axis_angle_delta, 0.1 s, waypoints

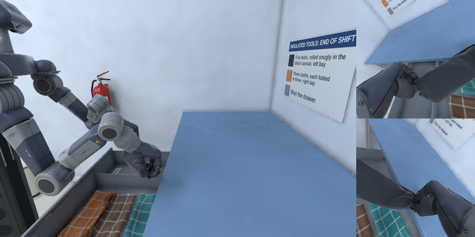R 515 -278 894, -1 5 -100, 97 24 0, 0, tips 14 39 125, 22 50 126, 5 49 125, -13 47 122, -28 49 110. L 459 -59 910, 3 -11 -99, -97 -24 0, 0, tips 19 -44 122, 22 -58 126, 5 -47 126, -12 -47 121, -27 -49 110. Base. Camera 472 -896 1282, 24 92 -30, 97 -26 -4

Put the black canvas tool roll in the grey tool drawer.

right position: -0.1 0.0 0.1; rotation: 0.07 0.00 -1.00 0.4; gripper: 0.0; thumb: 0.5 3.4 -1.6; index: -0.4 -2.0 -0.9; middle: 0.0 -0.9 -0.5; ring: 0.0 0.0 0.0; little: 0.0 0.0 0.0
left position: -0.1 0.0 0.1; rotation: 0.12 0.01 -0.99 0.8; thumb: -0.1 -2.1 -1.1; index: -0.3 1.7 -0.7; middle: 0.0 0.9 -0.5; ring: 0.0 0.0 0.0; little: 0.0 -0.1 0.0
base: -0.3 -0.4 1.1
